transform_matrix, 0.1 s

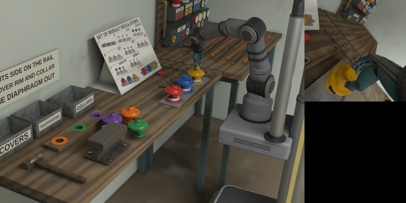R 406 -147 94, 0 0 -100, 6 -100 0, 40, tips 12 13 104, 20 66 106, 6 66 105. Base. Camera -254 1806 850, 38 -82 -42, -90 -43 4
matrix: 0.998 0.058 -0.002 0.406 0.058 -0.998 -0.001 -0.147 -0.002 0.001 -1.000 0.094; gripper: 0.040; thumb: 0.012 0.013 0.104; index: 0.020 0.066 0.106; middle: 0.006 0.066 0.105
base: 0.000 0.000 0.000

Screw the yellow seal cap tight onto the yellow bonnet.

matrix: 0.826 0.564 -0.001 0.408 0.564 -0.826 -0.003 -0.145 -0.002 0.002 -1.000 0.092
